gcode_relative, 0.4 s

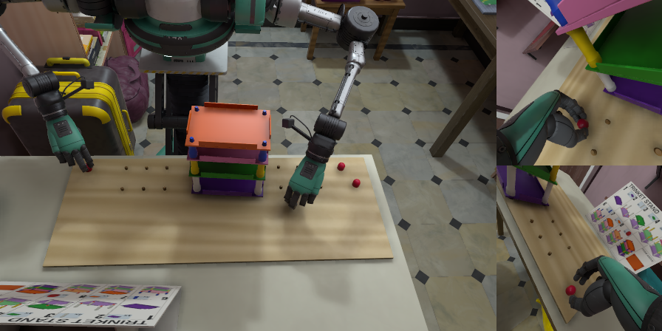R 403 -244 48, 1 0 -100, 86 51 0, 28, tips 15 25 124, 24 69 126, 6 68 125, -10 41 66, -21 39 59. L 502 334 26, 0 0 -100, -87 50 0, 15, tips 15 -30 125, 24 -59 126, 6 -61 126, -10 -40 66, -21 -39 60. Camera 1029 158 862, -60 5 -80, 1 100 5

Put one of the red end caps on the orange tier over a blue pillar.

T1 G91 G1 X0.0 Y0.0 Z0.0 A0.0 B0.0 C0.0 S28.5
T2 G91 G1 X1.2 Y-1.8 Z20.4 A0.0 B0.1 C-1.0 S0.1
T2 M100 (thumb) 2.0 -12.9 -4.8
T2 M100 (index) -0.4 5.3 -2.8
T2 M100 (middle) 0.0 5.8 -2.8
T2 M100 (ring) 0.2 0.4 -3.3
T2 M100 (little) 0.6 -1.1 -4.2
